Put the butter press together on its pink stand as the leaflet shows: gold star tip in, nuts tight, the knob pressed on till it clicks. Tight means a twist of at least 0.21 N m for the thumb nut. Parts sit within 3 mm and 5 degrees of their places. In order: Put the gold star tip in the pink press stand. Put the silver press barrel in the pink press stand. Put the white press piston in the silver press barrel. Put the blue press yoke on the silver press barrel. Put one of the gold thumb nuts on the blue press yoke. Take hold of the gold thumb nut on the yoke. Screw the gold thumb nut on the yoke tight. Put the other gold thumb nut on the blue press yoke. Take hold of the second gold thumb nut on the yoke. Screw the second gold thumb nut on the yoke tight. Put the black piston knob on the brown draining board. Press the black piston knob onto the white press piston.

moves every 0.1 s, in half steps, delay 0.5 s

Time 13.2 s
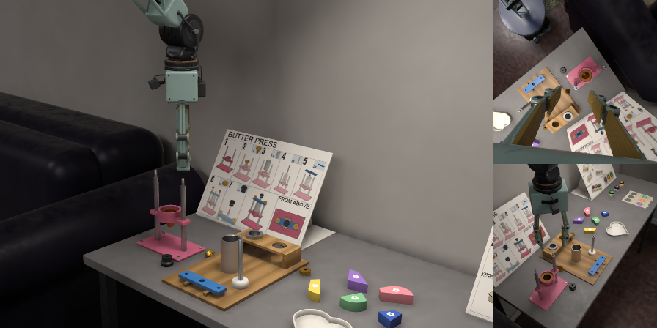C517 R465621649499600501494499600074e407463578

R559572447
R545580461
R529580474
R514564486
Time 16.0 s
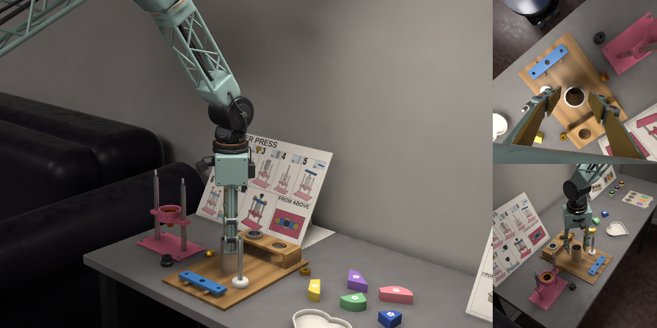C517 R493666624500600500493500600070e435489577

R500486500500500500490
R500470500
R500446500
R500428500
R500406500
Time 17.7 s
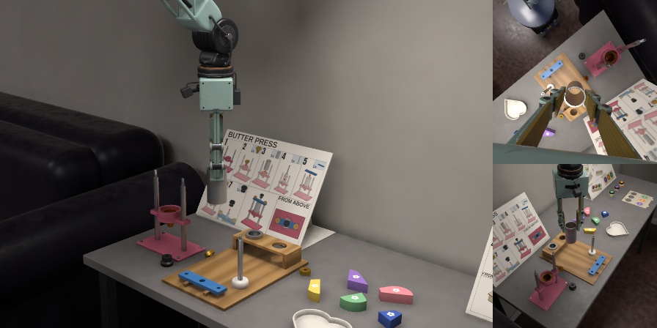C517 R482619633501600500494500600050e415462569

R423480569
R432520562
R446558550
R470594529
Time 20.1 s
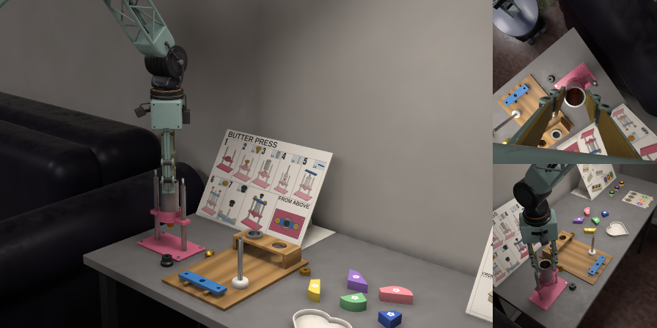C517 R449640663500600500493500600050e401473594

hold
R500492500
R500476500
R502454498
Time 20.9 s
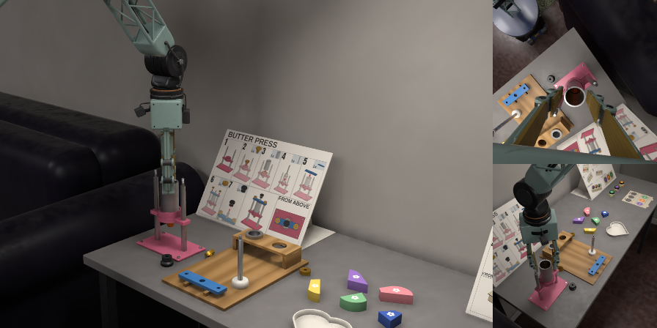C517 R449639663500600500493500600064e401473593

R566478422
R571510413
R572524411
R572528411
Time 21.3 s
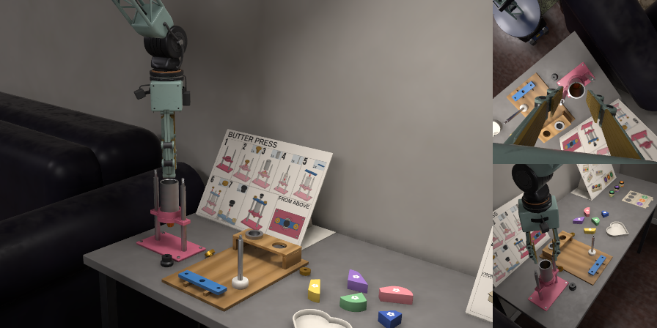C517 R452624659501600500494500600064e398463585

R571530413
R570532411
R573530413
R573530413
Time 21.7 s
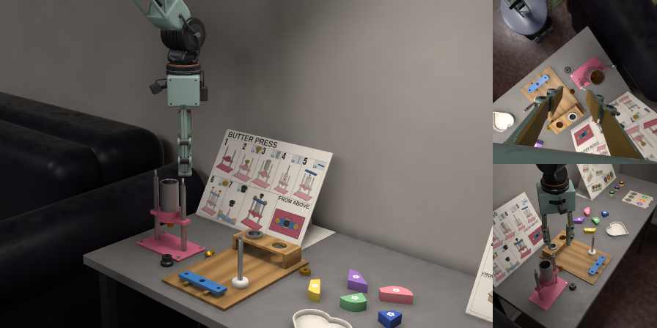C517 R464622645500600501493499600064e404460578

R571532413
R567534416
R564536422
R552536438
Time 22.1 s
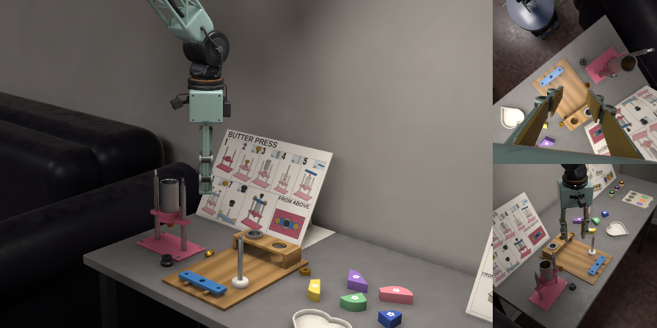C517 R479628627499600501493499600064e415462569

R534534457
R519526477
hold
hold
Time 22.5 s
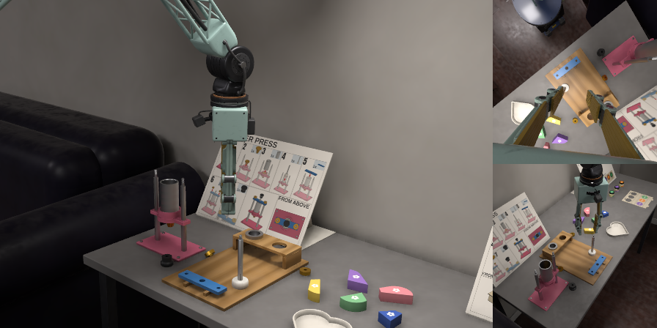C517 R495636607499600501493499600064e428467559

R498498500
hold
R500508500500500500468
R498522500
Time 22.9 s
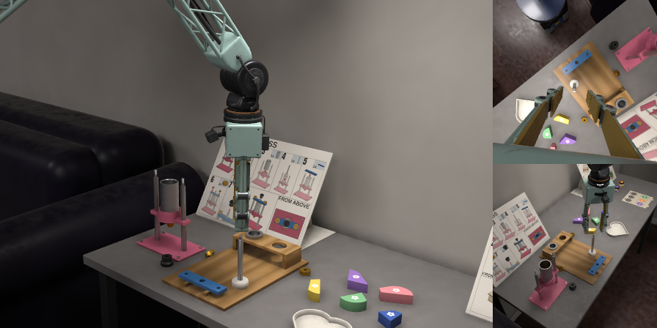C517 R500641601499600500493499600064e433470557

R498538500
R498546500
R500548500500500498500
R500546500
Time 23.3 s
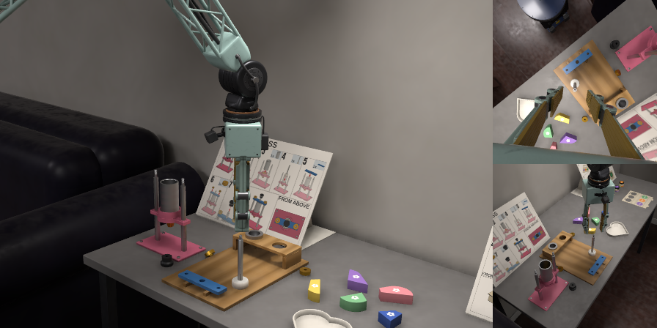C517 R500641601500600500493500600064e433470557

R500538500
R500528500
R500516500
hold
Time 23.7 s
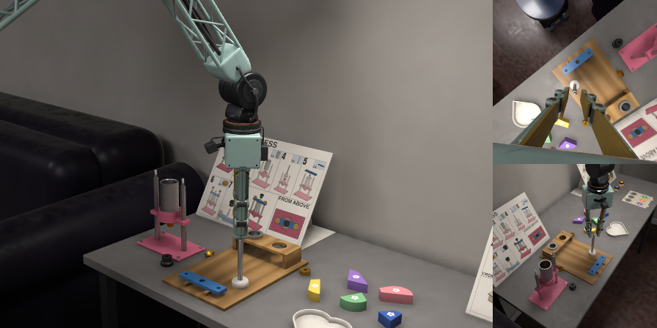C517 R500648601500600500493500600032e435474559

hold
hold
R500500500500500500468
hold
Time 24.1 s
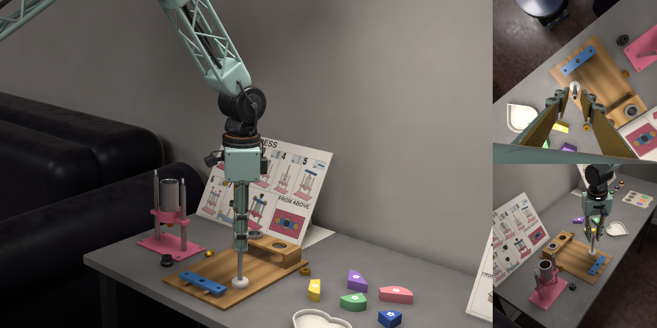C517 R500656601500600500493500600032e438479561

hold
hold
hold
hold
R502496500
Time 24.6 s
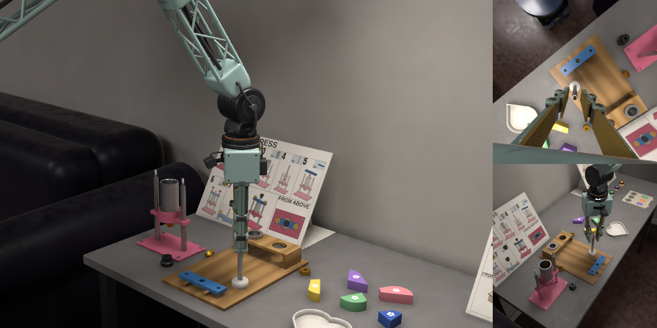C517 R500656601500600500493500600030e438479561

R502484500
R500468500
R498446500
R495426505
R486408516
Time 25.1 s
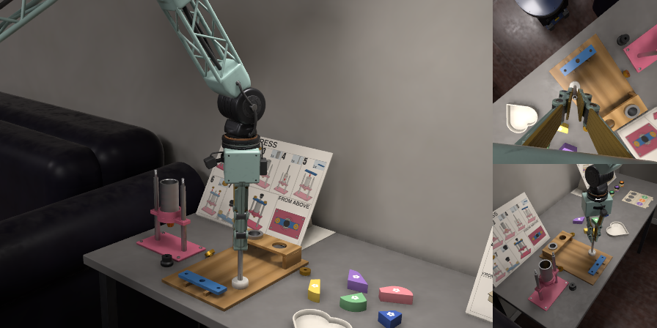C517 R500656601500600500493500600012e438479561

R478400529
R466404543
R455414555
R447426566
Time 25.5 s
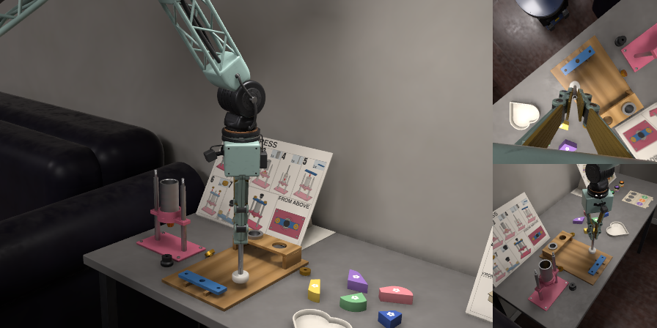C517 R500648601501600500493500600012e434472559

R440436573
R436444576
R436446578
R438446577
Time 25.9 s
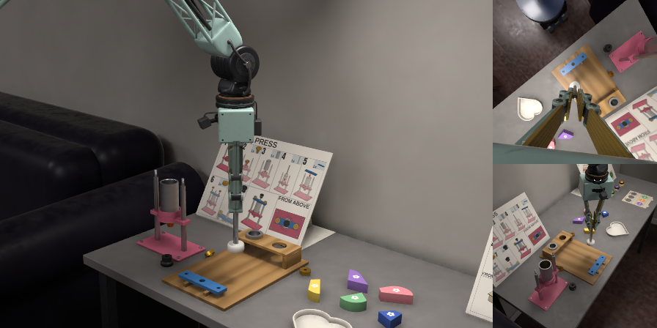C517 R494629608501600500494500600012e423461558

R438448579
R436448578
R436446578
R436448578
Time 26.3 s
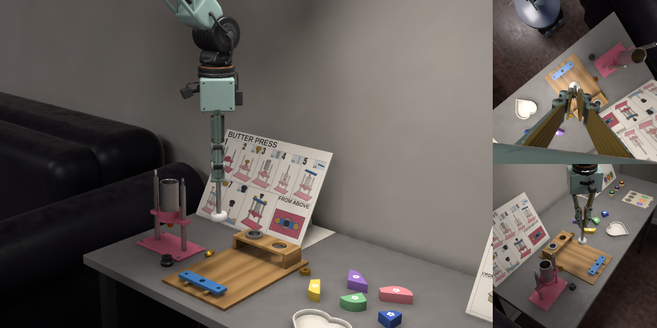C517 R484617621501600499494501600012e414456562

R436452578
R435464582
R435482582
R446522564
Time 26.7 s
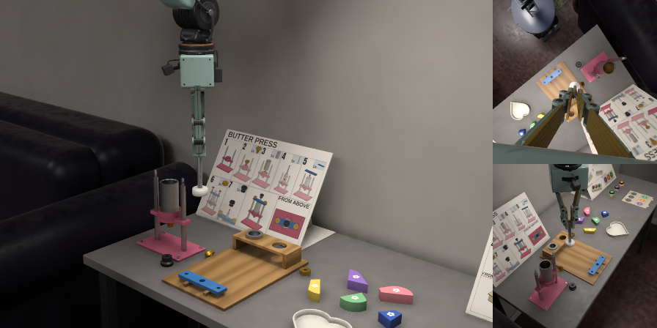C517 R469604638501600499494501600012e401452569

R466554543
R485564520
R495546507
R500524498
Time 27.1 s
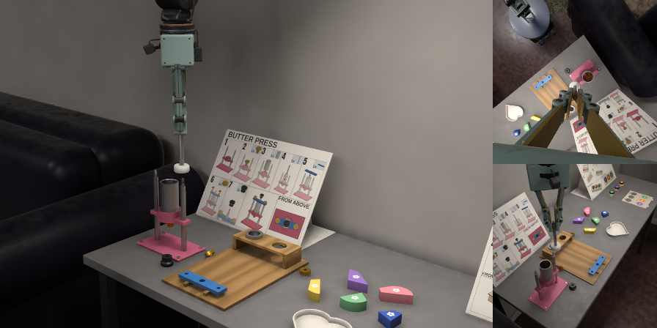C517 R457596653501600499494501600012e394451573

hold
R500500500
hold
R500502500
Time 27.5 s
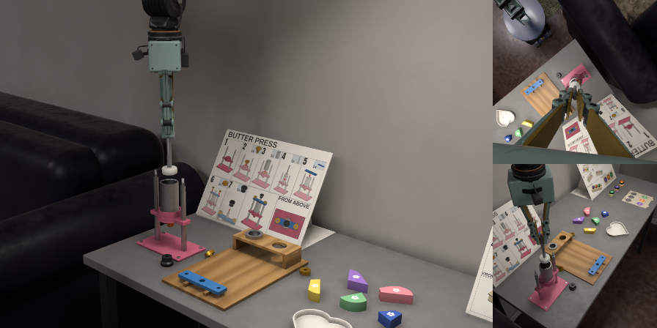C517 R449604663501600498493502600012e392456582

R500508500
R500514500
R500524500
R500532500
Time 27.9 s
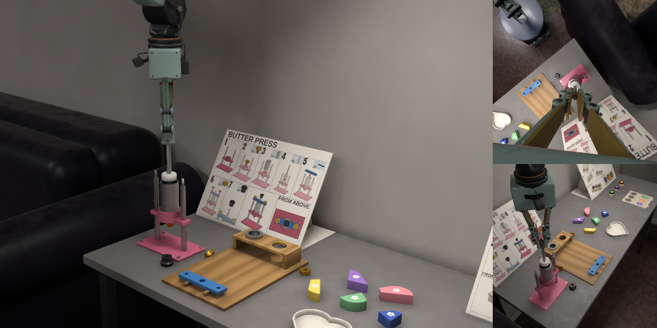C517 R449607663500600500493500600012e393457582

R500544500
R500552500
R500558500
R500558500
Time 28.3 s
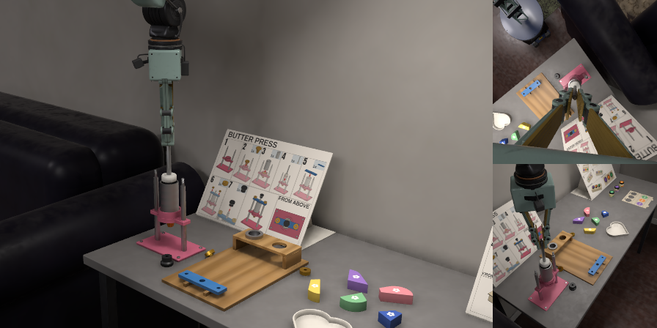C517 R449608663500600500493500600012e393458583

R500554500
R500548498
R500532500
R500520498
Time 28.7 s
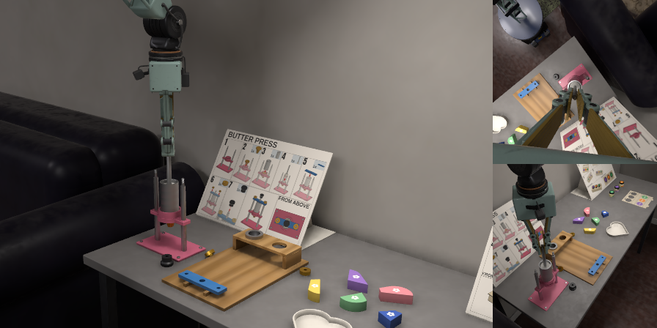C517 R449617663500600499493501600012e395462586

R500510500
hold
hold
hold
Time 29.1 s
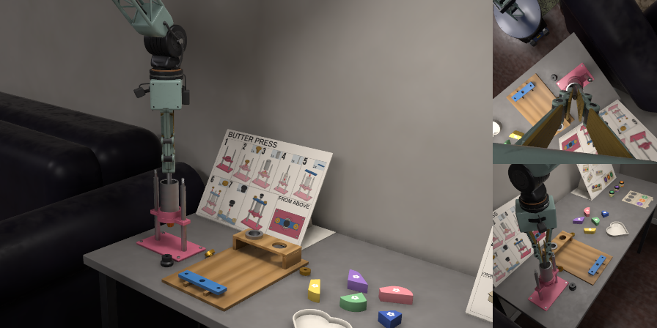C517 R449628663500600499493501600012e398467589

R500500500500500500540
R500500500500500500540
R500500500500500500540
R500500500500500500530
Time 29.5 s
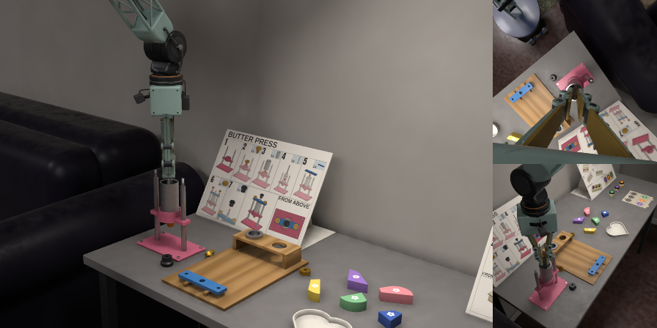C517 R449631663500600500493500600012e399468590

hold
hold
R500492500
R500480500
R500460500
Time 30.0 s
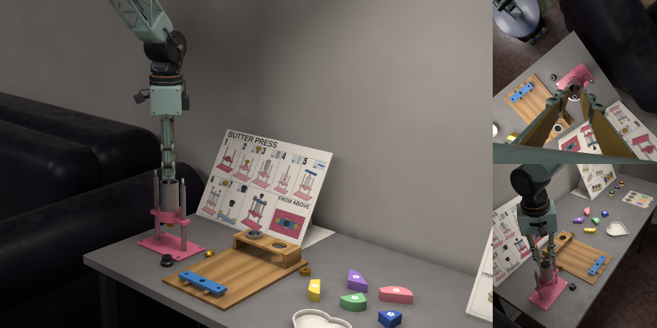C517 R449631663500600500493500600038e399468590

R500440500500502500500
R506432483500508500500
R516436455498516500500
R530464429498522502500
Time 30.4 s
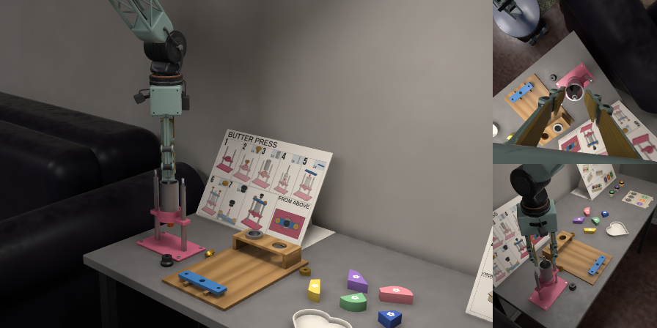C517 R449631663500600500493500600053e398468590

R538500414500524502500
R541530407500524502500
R539544408498524500500
R540546410498522500500
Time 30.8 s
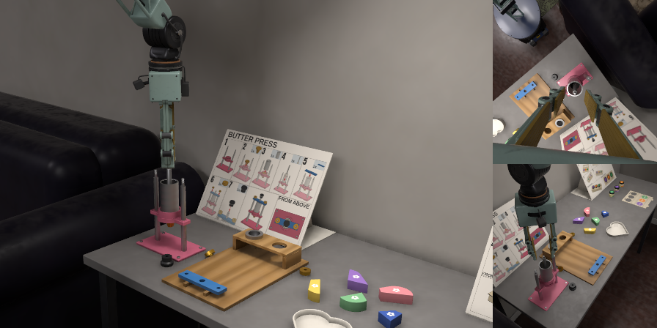C517 R449620662501600500496500600053e396462586

R538548410498522500500
R539548408498524500500
R538548410498524498500
R538550410498524498500
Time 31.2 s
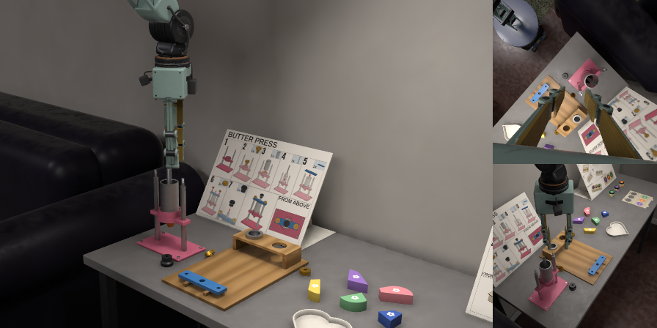C517 R456618646500600501512499599053e400456576

R536554412498524498500
R535562420498524498500
R530572429498522498500
R526584442496522499500
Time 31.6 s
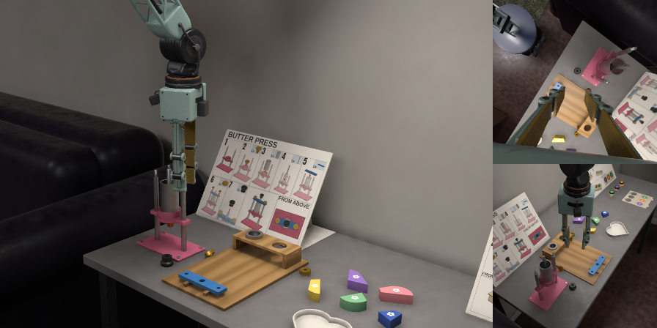C517 R464628627499600501528499596053e408457569

R518596455498524498500
R510598472498522498500
R506592485498520498500
R501574496500516498500
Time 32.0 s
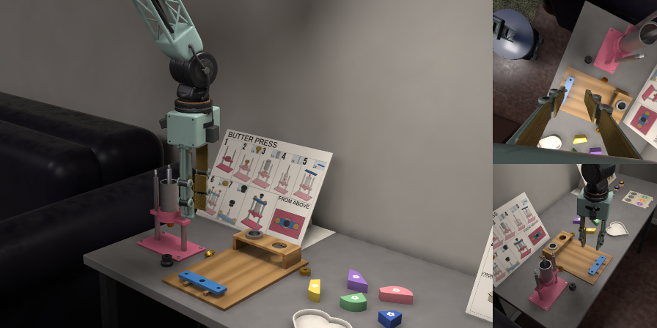C517 R472639609500600501545499590053e418460563

R500554500499512496500
R500530500499508496500
R500512502
hold
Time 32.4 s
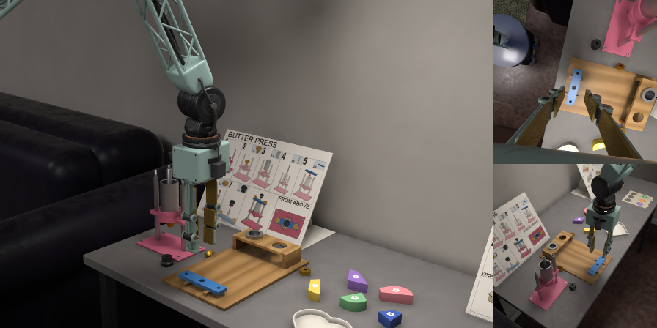C517 R476658599499600500558501581053e429471564

hold
hold
R500512500
R498526500
